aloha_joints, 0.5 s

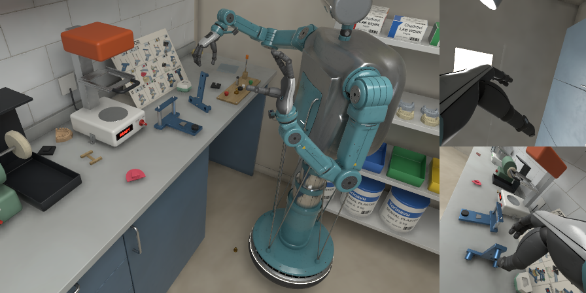R joints 33 67 -8 105 82 -76 1, 474 -383 1123, 1 14 -99, 93 35 7, 57, tips 15 11 125, 24 83 126, 6 83 125. L joints 0 6 0 138 0 25 0, 384 217 1345, 85 -6 52, 53 9 -84, 96, tips 15 12 123, 21 -106 124, 4 -106 125. Torso joints 385. Base. Camera 635 1023 1703, -14 -79 -60, -99 13 6
[0.006, 0.107, 0.002, 2.411, 0.002, 0.428, 0.000, 1.00, 0.015, 0.012, 0.123, 0.021, -0.106, 0.124, 0.004, -0.106, 0.125, 0.578, 1.163, -0.138, 1.827, 1.428, -1.322, 0.019, 0.60, 0.015, 0.011, 0.125, 0.024, 0.083, 0.126, 0.006, 0.083, 0.125, 0.385, 0.000, 0.000, 0.000]

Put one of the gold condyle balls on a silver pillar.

[0.006, 0.107, 0.002, 2.411, 0.002, 0.428, 0.000, 1.00, 0.015, 0.012, 0.123, 0.021, -0.106, 0.124, 0.004, -0.106, 0.125, 0.618, 1.141, -0.168, 1.791, 1.480, -1.349, -0.269, 0.60, 0.015, 0.011, 0.125, 0.024, 0.083, 0.126, 0.006, 0.083, 0.125, 0.385, 0.000, 0.000, 0.000]
